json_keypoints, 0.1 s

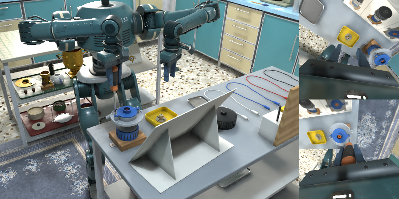R 481 -107 306, -1 0 -100, 39 -92 0, 29. L 408 164 241, 0 -1 -100, 57 -82 1, 47. Base. Camera 1437 -393 822, -78 35 -51, 40 92 2
{"right": {"points": [482.0, -107.5, 426.0, 471.8, -84.7, 306.1, 490.7, -129.9, 305.9]}, "left": {"points": [407.3, 165.5, 360.9, 427.2, 136.3, 241.4, 388.5, 191.4, 240.4]}, "base": [0.0, 0.0, 0.000]}

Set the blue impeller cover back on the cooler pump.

{"right": {"points": [481.6, -106.9, 425.3, 477.3, -97.7, 305.3, 485.0, -116.1, 305.3]}, "left": {"points": [395.5, 207.9, 369.0, 417.7, 181.8, 249.1, 372.8, 232.0, 248.8]}, "base": [-0.1, 0.1, 0.000]}
